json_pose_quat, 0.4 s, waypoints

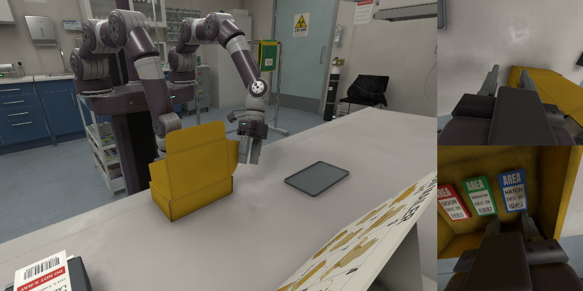R 458 -92 16, -1 0 -100, 0 -100 0, 47. L 579 115 107, 20 -36 -91, 6 -92 38, 47. Base. Camera 1037 -339 428, -74 55 -39, 60 80 -3
{"right": {"position": [0.458, -0.092, 0.016], "rotation": [0.000, 1.000, 0.001, -0.003], "gripper": 0.047}, "left": {"position": [0.579, 0.115, 0.107], "rotation": [0.191, 0.976, 0.049, 0.091], "gripper": 0.047}, "base": [0.000, 0.000, 0.000]}

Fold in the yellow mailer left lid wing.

{"right": {"position": [0.457, -0.093, 0.005], "rotation": [0.000, 1.000, 0.001, -0.005]}, "left": {"position": [0.550, 0.105, 0.106], "rotation": [0.191, 0.976, 0.048, 0.089]}}
